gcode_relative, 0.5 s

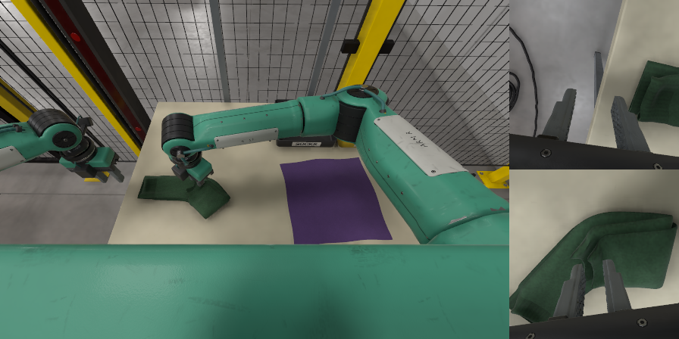R 423 172 891, 6 7 -100, -61 -79 -9, 20. L 430 425 884, -1 0 -100, 3 -100 0, 39. Base. Head 0 58. Camera 123 4 1439, 52 0 -85, 0 -100 0

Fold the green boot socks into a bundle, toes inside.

T1 G91 G1 X-0.9 Y-107.4 Z12.1
T2 G91 G1 X-1.5 Y-38.2 Z-0.9 A-1.7 B0.1 C-2.1 S41.6
